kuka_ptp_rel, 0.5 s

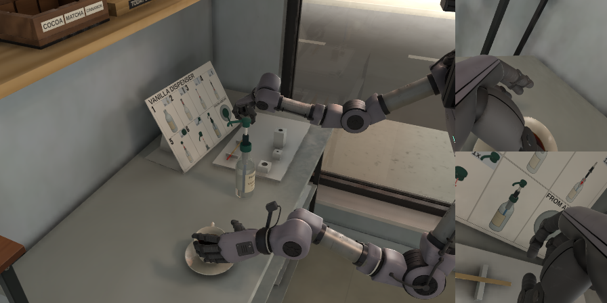R joints 49 -4 51 -26 -69 32, 724 -296 880, -1 -7 -100, 88 -48 3, 9, tips 15 29 108, 22 64 110, 5 44 74, -11 40 65, -27 38 59. L joints 10 16 100 12 -39 78, 638 339 915, 70 -57 -43, -64 -77 -1, 96, tips 15 12 123, 26 -104 125, 5 -106 125, -16 -107 122, -39 -99 105. Torso joints 400. Base. Camera 389 1059 1694, 24 -79 -57, -96 -29 0

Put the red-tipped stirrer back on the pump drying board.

R: PTP_REL {A1 0.74, A2 -0.08, A3 1.26, A4 0.24, A5 -1.84, A6 -0.82}
R: GRIP(9.6)
R: SET_ring({ring_x 0.2, ring_y -0.2, ring_z 1.2})
L: PTP_REL {A1 -0.70, A2 2.01, A3 2.30, A4 0.73, A5 -1.43, A6 1.55}
